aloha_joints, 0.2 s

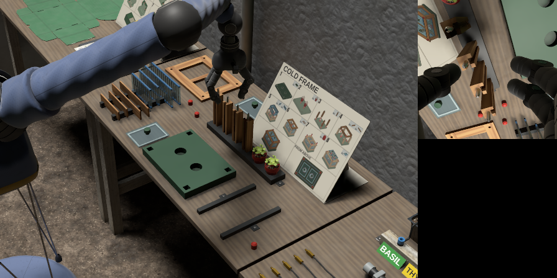R joints 129 34 -131 99 -68 28 -9, 799 -272 1007, -1 0 -100, -92 38 1, 58, tips 0 -44 177, 15 37 178, -15 37 178. Torso joints 595. Base. Camera -245 -1785 2237, 43 67 -61, 84 -54 -1
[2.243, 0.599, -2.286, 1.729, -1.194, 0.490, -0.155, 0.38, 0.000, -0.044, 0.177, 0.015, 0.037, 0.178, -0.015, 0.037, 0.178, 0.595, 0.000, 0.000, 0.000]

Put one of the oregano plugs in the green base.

[2.211, 0.651, -2.311, 1.678, -1.202, 0.453, -0.403, 0.29, 0.000, -0.028, 0.174, 0.015, 0.028, 0.176, -0.015, 0.028, 0.176, 0.595, 0.000, 0.000, 0.000]
